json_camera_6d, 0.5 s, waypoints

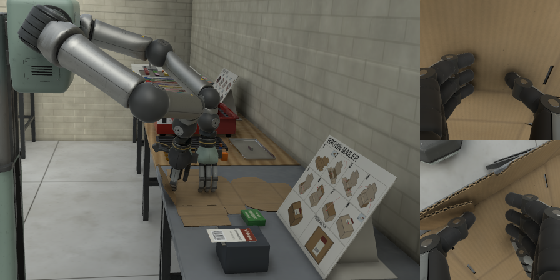R -112 138 1712, -14 79 60, 20 -57 80, 38, tips 0 -28 145, 23 28 147, 0 28 147, -23 28 147. L -16 160 1811, -5 97 24, -18 -24 95, 39, tips 0 29 145, 23 -28 147, 0 -28 147, -23 -29 147. Base. Camera 1415, 5 -97 -24
{"right": {"position": [-0.112, 0.138, 1.712], "rotation": [-0.968, -0.238, 0.079, 0.205, -0.569, 0.797], "gripper": 0.038, "thumb": [0.000, -0.028, 0.145], "index": [0.023, 0.028, 0.147], "middle": [0.000, 0.028, 0.147], "ring": [-0.023, 0.028, 0.147]}, "left": {"position": [-0.016, 0.160, 1.811], "rotation": [-0.982, -0.003, -0.191, -0.185, -0.245, 0.952], "gripper": 0.039, "thumb": [0.000, 0.029, 0.145], "index": [0.023, -0.028, 0.147], "middle": [0.000, -0.028, 0.147], "ring": [-0.023, -0.029, 0.147]}, "base": [0.000, 0.000, 0.000]}

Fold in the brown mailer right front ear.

{"right": {"position": [-0.116, 0.141, 1.713], "rotation": [-0.967, -0.241, 0.077, 0.205, -0.569, 0.796], "gripper": 0.039, "thumb": [0.000, -0.029, 0.145], "index": [0.023, 0.027, 0.147], "middle": [0.000, 0.027, 0.147], "ring": [-0.023, 0.027, 0.147]}, "left": {"position": [-0.022, 0.180, 1.816], "rotation": [-0.983, -0.010, -0.186, -0.176, -0.265, 0.948], "gripper": 0.054, "thumb": [0.000, 0.034, 0.146], "index": [0.023, -0.039, 0.149], "middle": [0.000, -0.039, 0.149], "ring": [-0.023, -0.035, 0.148]}, "base": [0.000, 0.000, 0.000]}
